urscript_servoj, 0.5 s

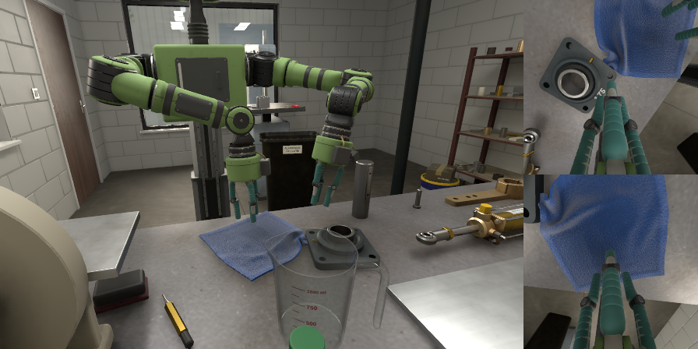R joints 86 3 -109 88 -100 69 -132, 439 69 59, 11 4 -99, 65 -76 4, 42. L joints 71 56 -80 98 88 -74 3, 494 231 101, 6 -25 -97, -60 -79 16, 23. Torso joints 829. Camera 1049 -37 372, -92 21 -32, 24 97 -3
servoj([1.5088, 0.0471, -1.8971, 1.5430, -1.7378, 1.2003, -2.3030]) # right
rq_move(151) # right
servoj([1.2417, 0.9818, -1.3984, 1.7076, 1.5282, -1.2846, 0.0581]) # left
rq_move(197) # left
set_torso([0.829])

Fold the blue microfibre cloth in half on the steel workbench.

servoj([1.4794, 0.2879, -1.9836, 1.7704, -1.7214, 1.1798, -2.5268]) # right
rq_move(106) # right
servoj([1.2164, 1.0473, -1.4282, 2.0255, 1.3812, -1.3418, 0.7417]) # left
rq_move(168) # left
